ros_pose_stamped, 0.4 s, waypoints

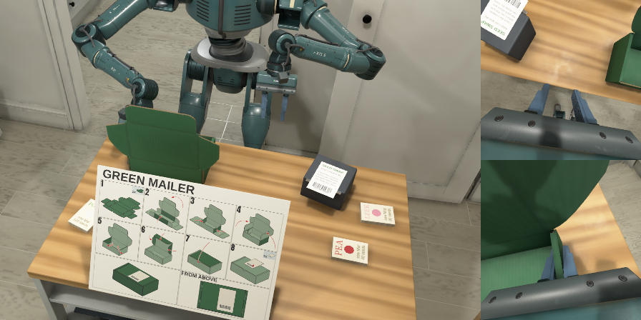R 597 -151 905, 63 -1 -77, -1 -100 1, 10. L 431 220 1021, 35 3 -94, 1 -100 -3, 44. Base. Camera 1521 287 1895, -71 -10 -70, -19 98 5
right_pose: {position: {x: 0.5973, y: -0.1513, z: 0.9047}, orientation: {x: 0.942, y: -0.002, z: 0.336, w: 0.004}}
right_gripper: {position: 0.0095}
left_pose: {position: {x: 0.4311, y: 0.2205, z: 1.0211}, orientation: {x: -0.984, y: -0.003, z: -0.177, w: 0.015}}
left_gripper: {position: 0.0435}
base: {forward: 0.0000, left: 0.0000, turn_left: 0.000}

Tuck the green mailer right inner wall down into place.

right_pose: {position: {x: 0.5973, y: -0.1513, z: 0.8807}, orientation: {x: 0.940, y: -0.006, z: 0.340, w: 0.005}}
right_gripper: {position: 0.0245}
left_pose: {position: {x: 0.4343, y: 0.2191, z: 1.0208}, orientation: {x: -0.984, y: -0.004, z: -0.176, w: 0.011}}
base: {forward: 0.0002, left: 0.0001, turn_left: 0.000}
